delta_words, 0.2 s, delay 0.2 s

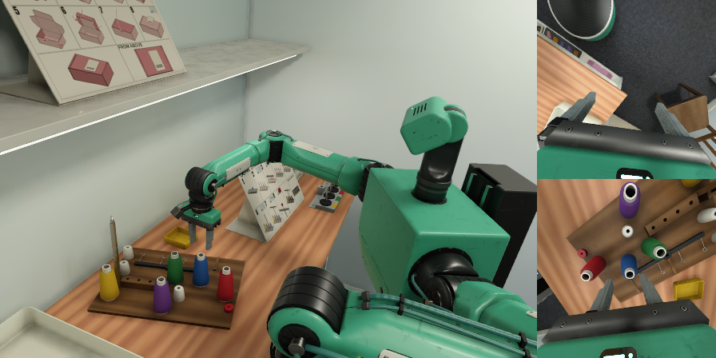R -151 704 982, 0 100 0, -89 0 46, 49. L 64 497 295, 0 100 0, 6 0 -100, 110. Base. Camera 881, 4 43 90, 100 -8 0

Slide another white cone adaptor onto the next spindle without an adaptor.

R left 46 down 41 near 51 ccw 1 L right 0 B500500500
